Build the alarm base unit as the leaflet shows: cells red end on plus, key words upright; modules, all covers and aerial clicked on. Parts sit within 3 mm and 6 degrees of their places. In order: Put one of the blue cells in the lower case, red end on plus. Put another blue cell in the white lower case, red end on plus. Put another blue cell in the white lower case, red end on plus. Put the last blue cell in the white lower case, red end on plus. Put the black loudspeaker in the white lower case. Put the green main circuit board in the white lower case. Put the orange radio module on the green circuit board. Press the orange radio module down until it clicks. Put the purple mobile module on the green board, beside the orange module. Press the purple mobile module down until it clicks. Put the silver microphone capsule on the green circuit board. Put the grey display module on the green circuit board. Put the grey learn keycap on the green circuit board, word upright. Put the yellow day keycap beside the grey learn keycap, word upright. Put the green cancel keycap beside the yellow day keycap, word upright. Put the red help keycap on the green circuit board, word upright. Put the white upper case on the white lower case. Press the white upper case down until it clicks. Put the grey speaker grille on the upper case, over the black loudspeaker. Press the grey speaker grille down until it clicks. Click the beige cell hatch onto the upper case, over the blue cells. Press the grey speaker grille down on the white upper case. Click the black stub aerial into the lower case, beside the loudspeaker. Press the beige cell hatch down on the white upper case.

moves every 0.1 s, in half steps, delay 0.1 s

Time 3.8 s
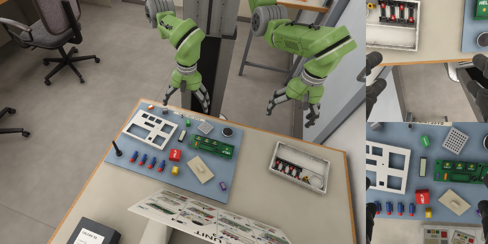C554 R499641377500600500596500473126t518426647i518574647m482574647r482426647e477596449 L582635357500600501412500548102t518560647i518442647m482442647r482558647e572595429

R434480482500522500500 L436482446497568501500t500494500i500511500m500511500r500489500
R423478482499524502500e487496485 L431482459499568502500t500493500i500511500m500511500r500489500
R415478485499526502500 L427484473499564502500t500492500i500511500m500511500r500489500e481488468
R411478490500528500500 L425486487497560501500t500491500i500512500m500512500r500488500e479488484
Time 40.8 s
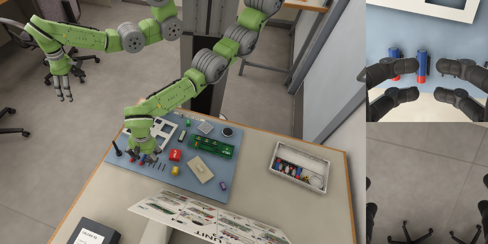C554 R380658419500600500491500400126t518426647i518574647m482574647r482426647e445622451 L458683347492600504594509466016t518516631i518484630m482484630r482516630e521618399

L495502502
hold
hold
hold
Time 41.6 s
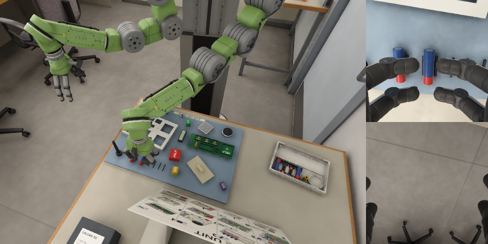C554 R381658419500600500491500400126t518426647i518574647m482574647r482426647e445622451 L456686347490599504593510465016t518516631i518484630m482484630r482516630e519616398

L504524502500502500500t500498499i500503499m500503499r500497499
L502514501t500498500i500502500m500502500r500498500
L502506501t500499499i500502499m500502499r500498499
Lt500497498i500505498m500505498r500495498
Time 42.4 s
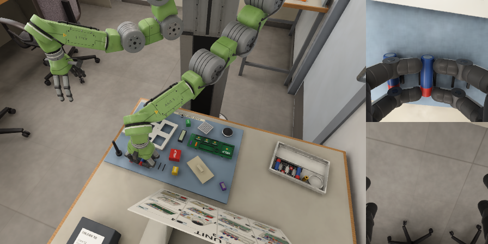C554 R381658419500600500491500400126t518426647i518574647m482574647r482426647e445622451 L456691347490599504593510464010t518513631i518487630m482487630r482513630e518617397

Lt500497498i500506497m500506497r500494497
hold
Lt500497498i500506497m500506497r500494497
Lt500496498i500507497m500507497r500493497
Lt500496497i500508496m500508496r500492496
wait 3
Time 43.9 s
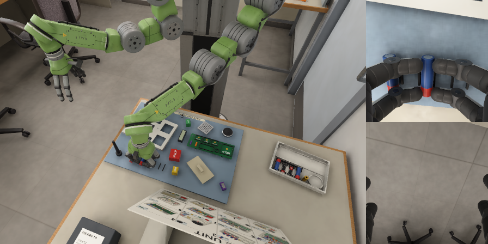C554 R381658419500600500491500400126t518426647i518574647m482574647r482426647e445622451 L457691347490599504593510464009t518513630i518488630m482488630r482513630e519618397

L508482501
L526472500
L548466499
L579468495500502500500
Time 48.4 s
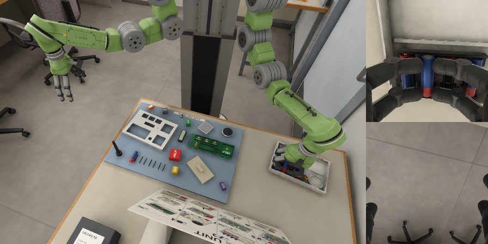C554 R381658419500600500491500400126t518426647i518574647m482574647r482426647e445622451 L593690337491599506587510452008t518513631i518488630m482488630r482513630e579637407

L501504503
L501504503
L502504501t500497498i500506497m500505498r500493496
L502504501t500499499i500502499m500502499r500497498
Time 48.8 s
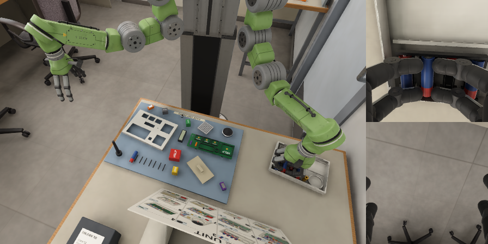C554 R381658419500600500491500400126t518426647i518574647m482574647r482426647e445622451 L593691337491599506587510452008t518513631i518488630m482488630r482513630e579637408

L499502502t500501500i500499500m500499500r500501500
L499498502t500502500r500502500
L499494502t500503500i500497500m500497500r500503500
Lt500502500m500498500r500502500
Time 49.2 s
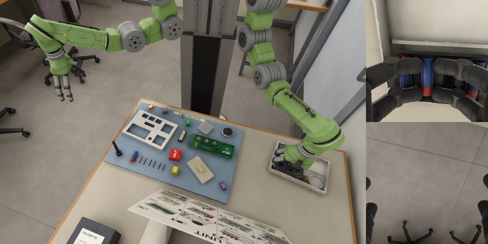C554 R381658419500600500491500400126t518426647i518574647m482574647r482426647e445622451 L593691337491599506587510452010t518514631i518487630m482487630r482514630e579637407

hold
hold
L502490501
L499480502m500499501
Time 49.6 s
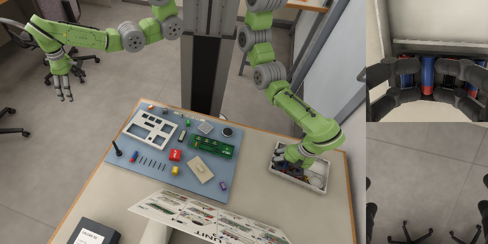C554 R381658419500600500491500400126t518426647i518574647m482574647r482426647e445622451 L593690337491599506587510452014t518515631i518485630m482486630r482515630e579637407

L488470503
L469466506502500501500t500501500i500499500r500501500
L440470507502498501500m500499500
L414478508e471494511
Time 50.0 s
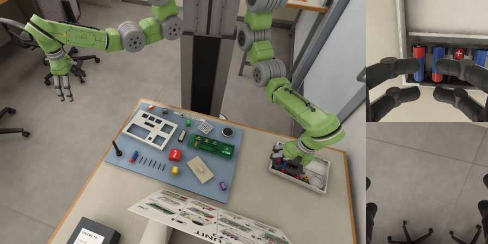C554 R381658419500600500491500400126t518426647i518574647m482574647r482426647e445622451 L588684337491599506587510452015t518516631i518485630m482485631r482516630e578634408

L392488512502496501500e465500515
L381496514501496503500e463500515
L376500514501496503500e462500512
L374498513501496503500
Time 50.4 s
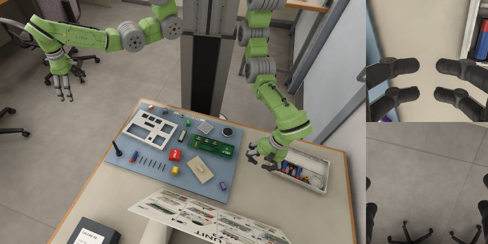C554 R381658419500600500491500400126t518426647i518574647m482574647r482426647e445621451 L564682339491599506588510454016t518516631i518484630m482484631r482516630e571634411

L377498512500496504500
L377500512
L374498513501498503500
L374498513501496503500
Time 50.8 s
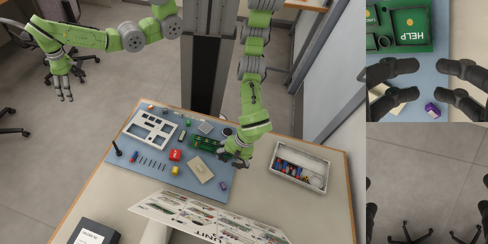C554 R381658419500600500491500400126t518426647i518574647m482574647r482426647e445621451 L537682342490599506589511456016t518516631i518484630m482484631r482516630e563633412

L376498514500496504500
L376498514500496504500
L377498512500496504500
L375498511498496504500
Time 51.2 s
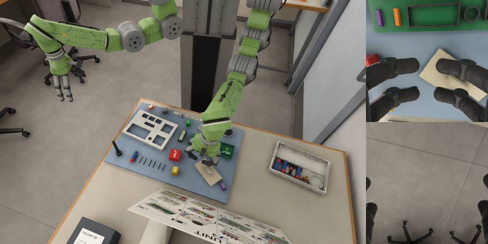C554 R381658419500600500491500400126t518426647i518574647m482574647r482426647e445621451 L509682345489599506590513459016t518516631i518484630m482484631r482516630e553630410

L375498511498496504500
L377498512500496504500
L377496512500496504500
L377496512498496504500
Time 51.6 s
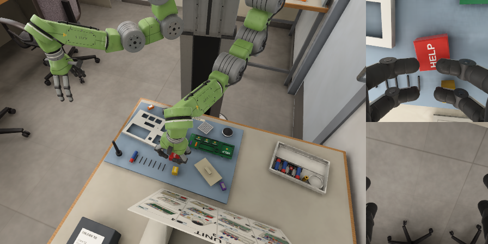C554 R381658419500600500491500400126t518426647i518574647m482574647r482426647e445621451 L482682347488599507591514462016t518516631i518484630m482484631r482516630e539626405

L377498512498496504500
L383498513498496504500
L402500510
L427506508498498504500
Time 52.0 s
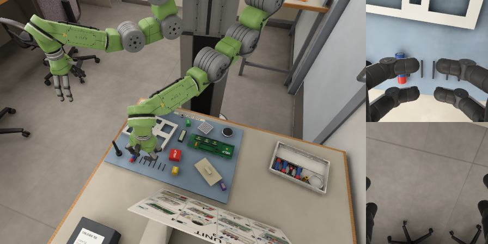C554 R380658419500600500491500400126t518426647i518574647m482574647r482426647e445621452 L456682350487599507592515464016t518516631i518484630m482484631r482516630e522617400

L456508505
L482506501e488498497
L496502500
hold
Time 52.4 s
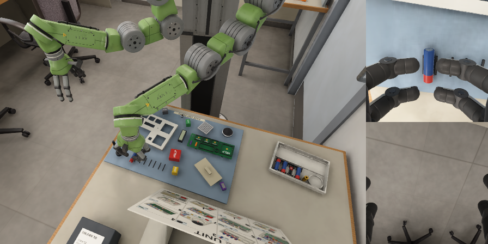C554 R381658419500600500491500400126t518426647i518574647m482574647r482426647e446621452 L447684351486599506592515465016t518516631i518484630m482484631r482516630e514612397

hold
L504500502
hold
hold
hold
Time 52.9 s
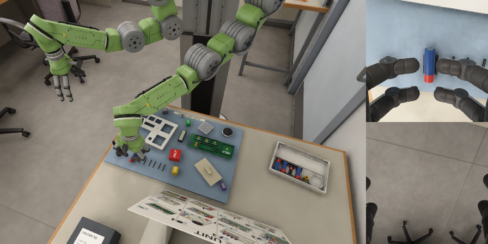C554 R380658419500600500491500400126t518426647i518574647m482574647r482426647e445621452 L447684351486599506592516465016t518516631i518484630m482484631r482516630e514612398

L504498500
hold
L504498502
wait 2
L503504503
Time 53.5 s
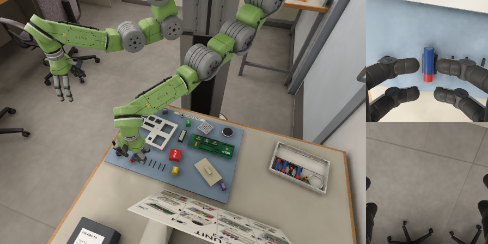C554 R381658419500600500491500400126t518426647i518574647m482574647r482426647e445622452 L447684350486599506592516465016t518516631i518484630m482484631r482516630e514613397

L502512505
L502522505
L500528504t500498500i500502500m500502500r500498500
L501524503t500497499i500503499m500503499r500497499
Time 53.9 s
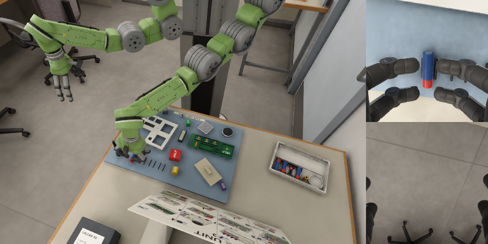C554 R381658419500600500491500400126t518426647i518574647m482574647r482426647e445622452 L447688351486599506592516465016t518516631i518484630m482484631r482516630e514613397

L504516502t500498500i500501500m500501500r500498500
L504506502t500498499i500502499m500503499r500498499
Lt500500501i500500501m500500501r500500501
hold
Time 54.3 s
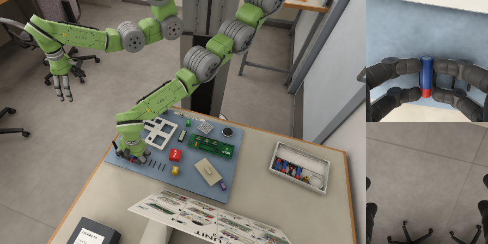C554 R381658419500600500491500400126t518426647i518574647m482574647r482426647e445622452 L447691351486599506592516465011t518513630i518487630m482487630r482514630e514614397

Lt500496501i500504501m500504501r500496501
Lt500495500i500505500m500505500r500495500
Lt500495500i500505500m500506500r500494500
Lt500499498i500503497m500503497r500497498
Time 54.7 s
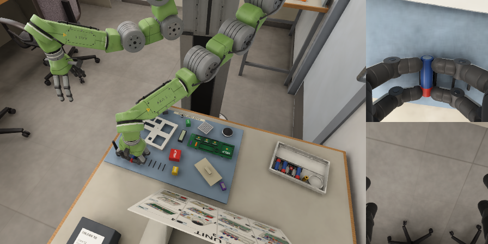C554 R381658419500600500491500400126t518426647i518574647m482574647r482426647e445621452 L447691351486599506592516465008t518512632i518487632m482488632r482512632e514614397

Lt500497497i500507495m500507495r500494496
Lt500495495i500510493m500510493r500491494
Li500509495
hold
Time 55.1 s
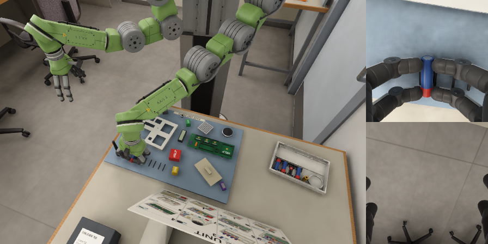C554 R381658419500600500491500400126t518426647i518574647m482574647r482426647e445622452 L447691351486599506592516465008t518512631i518488631m482488631r482512631e514614397

hold
L506492502
L513484501500496500500
L529476498500484500500
L552470496498472499500
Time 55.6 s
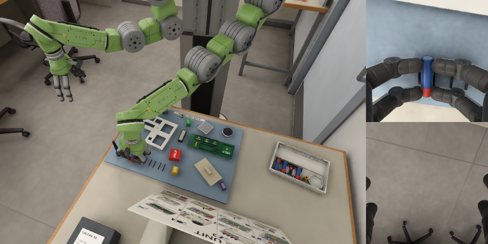C554 R380658419500600500491500400126t518426647i518574647m482574647r482426647e445622452 L448690351485599506593516466008t518512631i518488631m482488631r482512631e515615398

L579466495499458497500
L602464492502446496500e569534528
L613466490502438496500
L617468487502434496500
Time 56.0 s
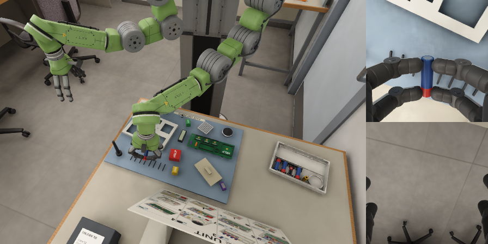C554 R381658419500600500491500400126t518426647i518574647m482574647r482426647e445621452 L463683349486599501599515495008t518512631i518488631m482488631r482512631e527622403

L617470487502434494500
L617470487502434494500
L617470487502434494500
L618470488502434494500
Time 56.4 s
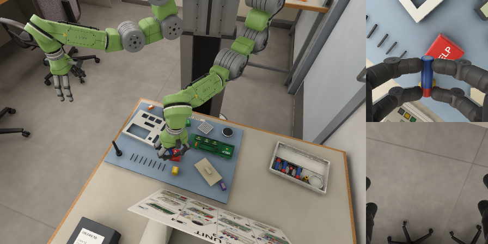C554 R381658419500600500491500400126t518426647i518574647m482574647r482426647e445621451 L488676346489599495590513542008t518512631i518488631m482488631r482512631e542625410

L618470488504434495500
L619472486504432495500
L619482486504432495500e538496508
L618492488503434497500
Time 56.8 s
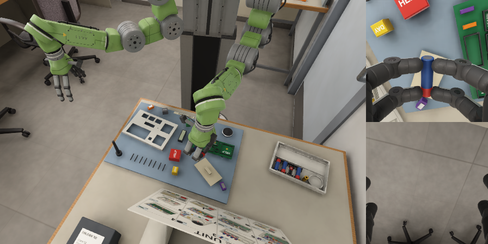C554 R381658419500600500491500400126t518426647i518574647m482574647r482426647e445621451 L513670343494600492559510580008t518512631i518488631m482488631r482512631e553622415

L619504486503434497500
L619514486505432498500
L619520486505432498500
L619522486503434499500
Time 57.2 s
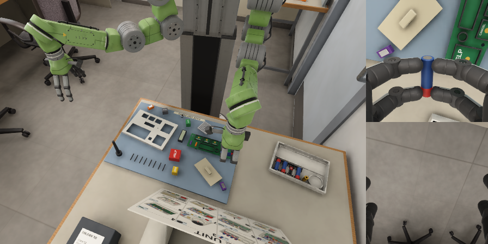C554 R381658419500600500491500400126t518426647i518574647m482574647r482426647e445622451 L539671340498600494513506599008t518512631i518488631m482488631r482512631e561622417

L618524488503434499500t500495497r500490493
L618522488503434499500
L619522486503434499500
L617522486502434501500
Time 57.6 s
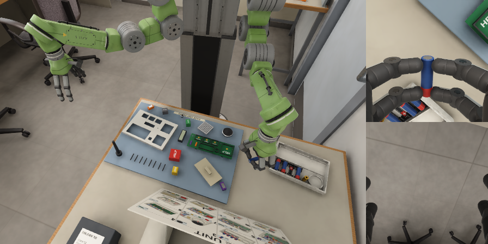C554 R381658419500600500491500400126t518426647i518574647m482574647r482426647e445622451 L564676337501600497464503593008t518512631i518488631m482488631r482512631e568622416

L617522487502434501500
L610524489502438501500
L591522492500450500500
L569520493500462500500
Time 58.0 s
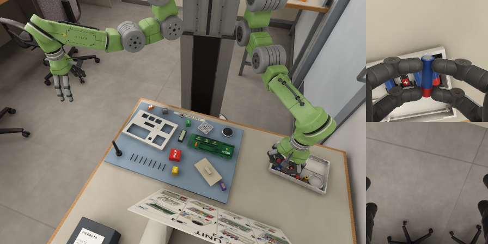C554 R381658419500600500491500400126t518426647i518574647m482574647r482426647e445622451 L589681334500600500424500565008t518512631i518488631m482488631r482512631e576621410

L541516496500478500500
L518512499499490497500
L506506501
hold
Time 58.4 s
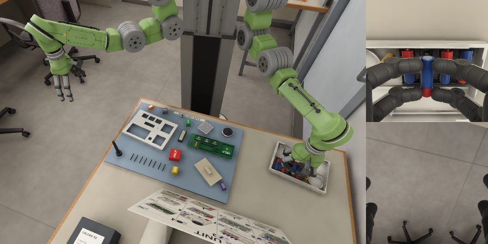C554 R381658419500600500491500400126t518426647i518574647m482574647r482426647e445622451 L599685333500600501413499550008t518512631i518488631m482488631r482512631e580622408

hold
hold
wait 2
L499498502
L497498503
